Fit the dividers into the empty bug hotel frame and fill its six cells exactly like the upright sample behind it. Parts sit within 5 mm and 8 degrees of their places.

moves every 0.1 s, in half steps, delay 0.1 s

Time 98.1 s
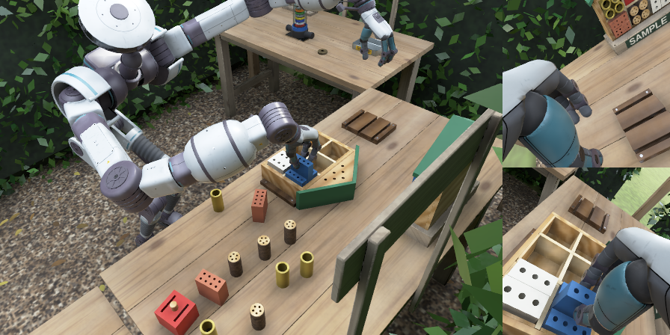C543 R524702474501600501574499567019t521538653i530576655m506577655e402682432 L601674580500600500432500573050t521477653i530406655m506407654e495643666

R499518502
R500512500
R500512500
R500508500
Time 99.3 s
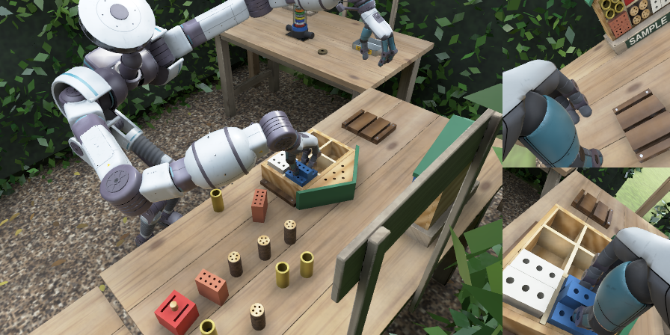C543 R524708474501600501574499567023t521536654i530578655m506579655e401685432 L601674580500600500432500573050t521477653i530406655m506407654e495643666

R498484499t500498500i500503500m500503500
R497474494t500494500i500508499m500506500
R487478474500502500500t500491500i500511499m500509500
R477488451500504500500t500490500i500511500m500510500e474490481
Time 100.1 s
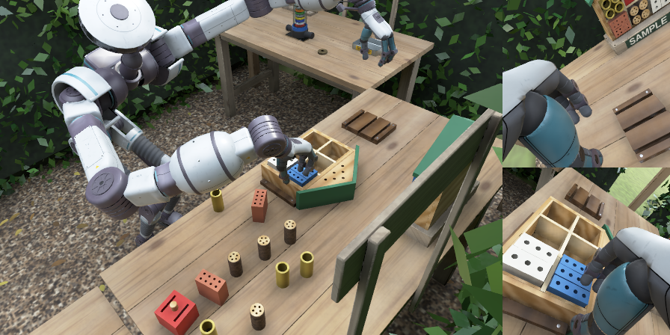C543 R517703459501600501578499563047t521525653i530592655m506592655e392682426 L601674580500600500432500573050t521477653i530406655m506407654e495644666

R449502402499520502500
R451502402499520502500
R451502402499520502500
R449500402500520500500e439496478
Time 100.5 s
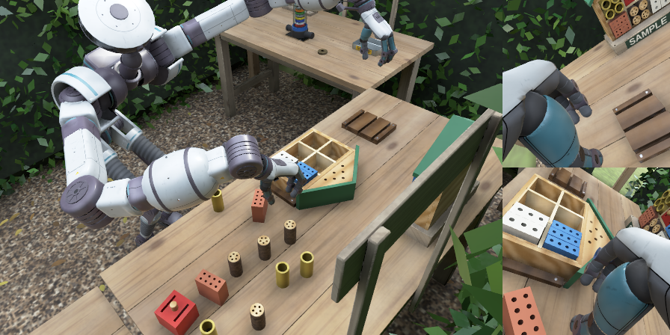C543 R505704439501600501586499551047t521524653i530592655m506592655e377683420 L601674580500600500432500573050t521477653i530406655m506407654e495643666

R449500402498518499500e438492480
R449500402498518499500e443492483
R449500402499520502500
R451500402499520502500
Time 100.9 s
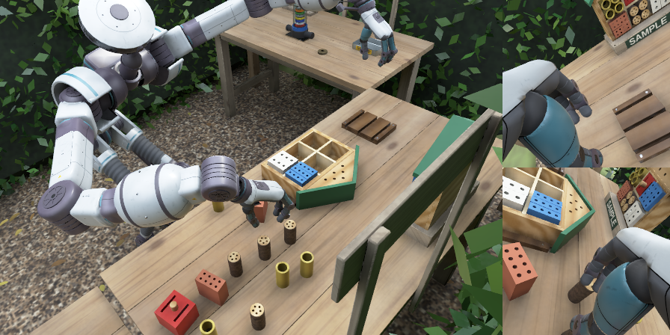C543 R494704418501600501592499538047t521524653i530592655m506592655e364682416 L600674580500600500432500573050t521477653i530406655m506407654e495644666

R451500402500520500500
R448502403500520500500e455494491
R449502402499520502500e460492494
R451500402497518501500e466492495
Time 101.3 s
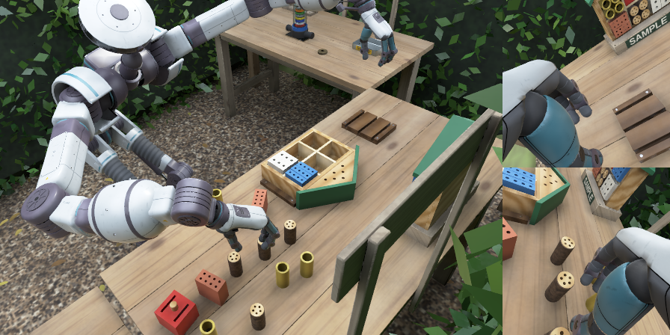C543 R483704397501600501597499524047t521524653i530592655m506592655e354682414 L601674580500600500432500573050t521477653i530406655m506407654e495643666

R451502402497518501500e468494496
R449502402500520500500e472496496
R449502402500520500500e477492496
R450504404497518501500
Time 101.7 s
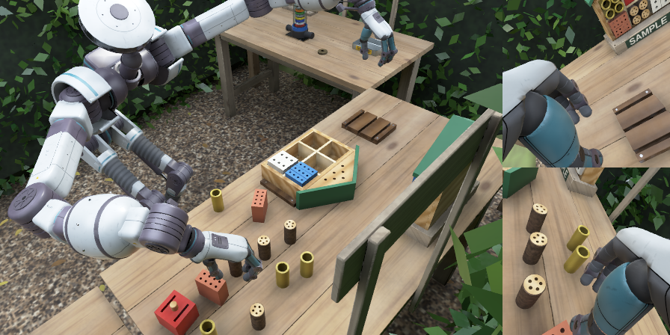C543 R472704376501600501599499510047t521524653i530592655m506592655e348681413 L601674580500600500432500573050t521477653i530406655m506407654e495643666

R451508410497516501500
R456512417499512502500
R466512436
R480508457498502499500
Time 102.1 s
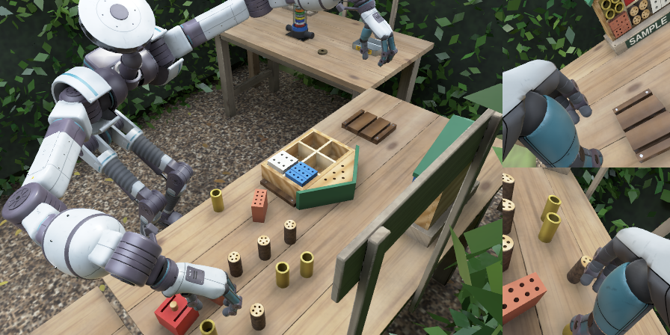C543 R461706354500600501600500498047t521524653i530592655m506592655e346680413 L600674580500600500432500573050t521477653i530406655m506407654e495643666

R491504479
hold
hold
hold
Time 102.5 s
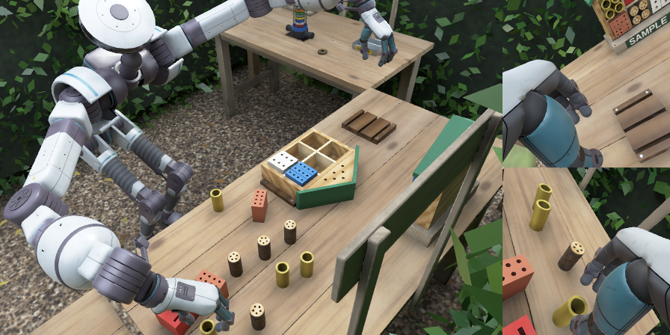C543 R459707350501600500600499497047t521524653i530592655m506592655e346680413 L601674580500600500432500573050t521477653i530406655m506407654e495643666

R500518500
R500538500
R500548500e492510498
R500542500t500503500i500498500m500497500
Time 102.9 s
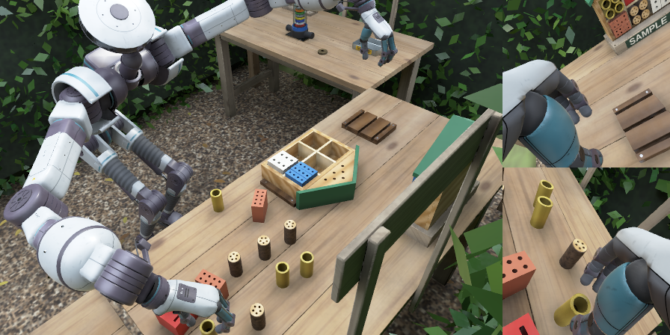C543 R459710350501600500600499497047t521524653i530592655m506592655e345682413 L601674580500600500432500573050t521477653i530406655m506407654e495643666

R500526500t500506500i500494500m500494500
R501512503500500500500t500506500
R502504501t500505500i500494500m500494500
Rt500504500i500494500m500494500
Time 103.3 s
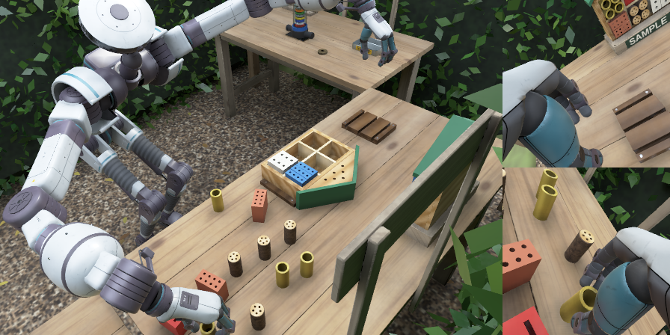C543 R459717351501600500600499497037t521529653i530587655m506587655e344683413 L601674580500600500432500573050t521477653i530406655m506407654e495643666

R500502500t500504500i500494500m500494500
Rt500504500i500494500m500494500
Rt500501499i500498499m500499499
Rt501510497i500494498m500497498
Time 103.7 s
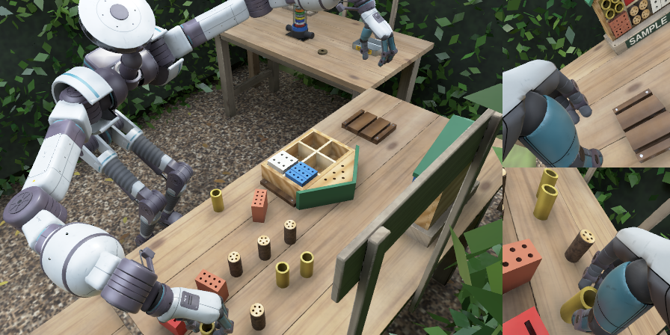C543 R459717351501600500600499497029t521532654i530581655m505581655e344683413 L601674580500600500432500573050t521477653i530406655m506407654e495643666

Rt502519495i499489497m501495498
R500498500t502525493i499485495m501493497
R500482500
R500462500i500484495m500492497
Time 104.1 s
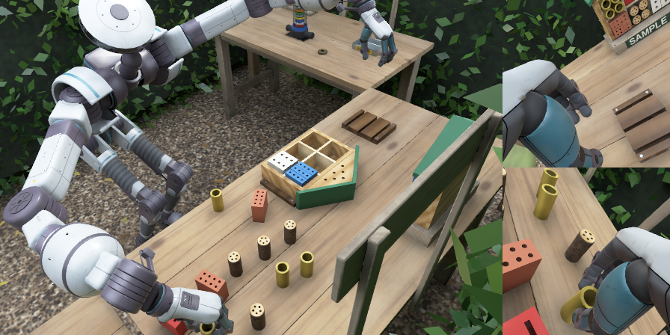C543 R459717351501600500600499497026t522534653i530580655m506580654e344683413 L601674580500600500432500573050t521477653i530406655m506407654e495643666

R500432500
R501412503
R508406511
R517418527e515462501
